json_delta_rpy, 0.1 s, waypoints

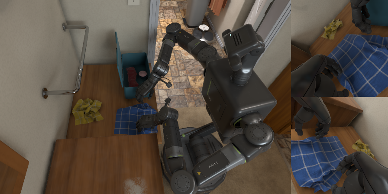R 374 -227 88, -1 -1 -100, 93 37 -2, 36, tips 15 23 124, 21 73 125, 4 75 125, -12 75 121, -27 77 109. L 403 -61 60, -2 1 -100, -90 44 2, 42, tips 15 -19 124, 21 -75 125, 4 -76 125, -13 -75 122, -28 -77 109. Base. Camera 552 433 1021, -15 -58 -80, -98 21 3

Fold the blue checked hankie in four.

{"right": {"position": {"x": 19.5, "y": -4.4, "z": 6.2}, "rotation": {"roll": 0.0, "pitch": -0.2, "yaw": -0.5}, "grip": 0.44, "thumb": {"thumb_x": -0.1, "thumb_y": -4.2, "thumb_z": 0.9}, "index": {"index_x": 0.0, "index_y": 2.4, "index_z": 0.3}, "middle": {"middle_x": 0.0, "middle_y": 0.8, "middle_z": 0.4}, "ring": {"ring_x": 0.0, "ring_y": 0.3, "ring_z": 0.0}, "little": {"little_x": 0.1, "little_y": -0.5, "little_z": 0.1}}, "left": {"position": {"x": 25.8, "y": -5.9, "z": -1.4}, "rotation": {"roll": 0.2, "pitch": -0.9, "yaw": 6.7}, "thumb": {"thumb_x": -0.2, "thumb_y": 0.5, "thumb_z": 0.0}, "index": {"index_x": 0.0, "index_y": -0.1, "index_z": 0.0}, "middle": {"middle_x": 0.0, "middle_y": -0.4, "middle_z": 0.0}, "ring": {"ring_x": 0.0, "ring_y": -0.1, "ring_z": 0.0}, "little": {"little_x": 0.0, "little_y": -0.2, "little_z": 0.0}}, "base": {"forward": 0.1, "left": 0.4, "turn_left": 0.0}}
